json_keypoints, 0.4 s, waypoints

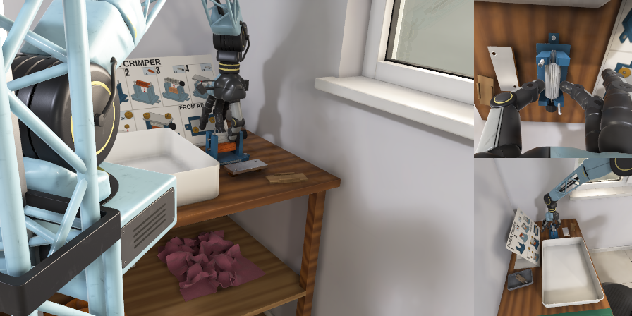R 858 70 86, 0 0 -100, 62 78 0, 28, tips 0 -28 176, 30 98 175, 0 24 177, -30 94 176. Camera -387 -409 522, 88 31 -36, 35 -94 4
{"arm": {"points": [858.5, 69.9, 205.6, 843.3, 51.1, 85.6, 873.0, 88.6, 85.5], "thumb": [0.0, -27.6, 175.7], "index": [30.3, 98.1, 175.4], "middle": [0.0, 23.5, 177.4], "ring": [-30.3, 94.5, 175.8]}}

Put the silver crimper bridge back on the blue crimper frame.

{"arm": {"points": [859.0, 69.9, 223.5, 839.4, 46.2, 103.7, 876.4, 93.6, 103.4], "thumb": [0.0, -33.5, 175.7], "index": [30.3, 120.2, 160.8], "middle": [0.0, 30.5, 177.6], "ring": [-30.3, 119.8, 161.0]}}
